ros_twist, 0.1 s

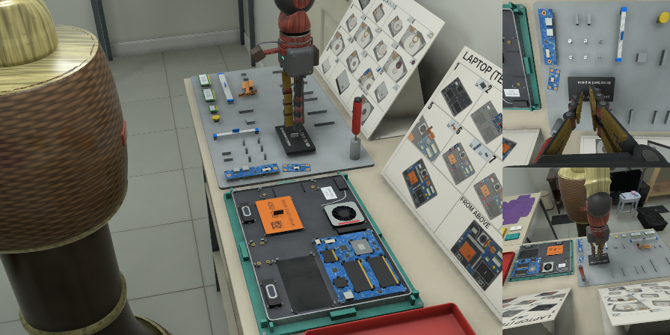R 567 69 923, 1 -1 -100, -14 99 -1, 14. Camera 384 -1005 1539, 6 82 -56, 99 -10 -5

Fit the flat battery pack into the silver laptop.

twist: {linear: {x: -0.005, y: 0.021, z: -0.018}, angular: {x: 0.00, y: 0.00, z: 0.00}}
gripper: {position: 0.014}
